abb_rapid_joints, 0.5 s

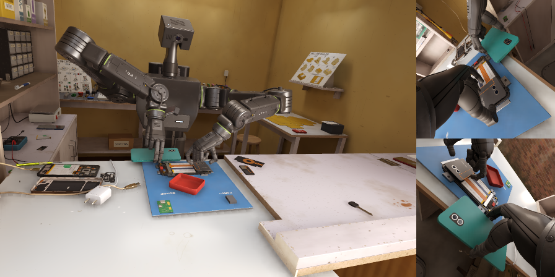R joints 127 23 -118 130 79 -66 98, 399 -37 24, -12 -10 -99, 98 14 -13, 72, tips 12 -3 105, 19 82 105, 4 82 105, -9 36 47, -19 35 43. L joints 105 50 -105 108 116 -53 -32, 471 110 23, 0 2 -100, -15 99 2, 35, tips 13 -6 93, 13 -72 94, 5 -36 62, -8 -34 55, -17 -33 50. Torso joints 667. Base. Camera 1260 -37 375, -93 19 -31, 16 98 12
T_ROB_R: MoveAbsJ [127.3,23.3,-117.8,130.1,78.6,-66.3,97.5], vmax, fine, tool0;
T_ROB_R: g_MoveTo 72.3;
T_ROB_R: Set_thumb [12.5,-3.0,104.9];
T_ROB_R: Set_index [18.8,81.7,105.0];
T_ROB_R: Set_middle [4.3,81.9,105.4];
T_ROB_R: Set_ring [-8.9,35.8,46.6];
T_ROB_R: Set_little [-18.6,35.4,42.8];
T_ROB_L: MoveAbsJ [105.4,50.2,-104.9,108.1,116.5,-52.5,-32.0], vmax, fine, tool0;
T_ROB_L: g_MoveTo 35.1;
T_ROB_L: Set_thumb [13.0,-6.4,93.2];
T_ROB_L: Set_index [12.8,-71.7,94.2];
T_ROB_L: Set_middle [5.2,-36.4,62.1];
T_ROB_L: Set_ring [-7.9,-34.1,55.2];
T_ROB_L: Set_little [-17.5,-32.5,50.2];
Set_torso [666.8];
Set_base [0.0,0.0,0.0];

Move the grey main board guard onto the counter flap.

T_ROB_R: MoveAbsJ [126.6,23.3,-118.1,129.5,79.4,-65.9,96.5], vmax, fine, tool0;
T_ROB_R: g_MoveTo 57.0;
T_ROB_R: Set_thumb [14.1,31.2,103.9];
T_ROB_R: Set_index [18.0,63.7,106.0];
T_ROB_R: Set_middle [5.0,65.5,105.4];
T_ROB_R: Set_ring [-9.0,36.0,46.3];
T_ROB_R: Set_little [-18.1,34.7,42.6];
T_ROB_L: MoveAbsJ [103.8,50.3,-105.2,108.1,115.4,-51.2,-32.5], vmax, fine, tool0;
T_ROB_L: g_MoveTo 26.1;
T_ROB_L: Set_thumb [12.9,-13.1,91.0];
T_ROB_L: Set_index [12.8,-65.4,91.7];
T_ROB_L: Set_middle [5.2,-36.4,60.4];
T_ROB_L: Set_ring [-8.0,-34.1,53.5];
T_ROB_L: Set_little [-17.6,-32.6,48.4];
Set_base [0.0,0.1,0.0];
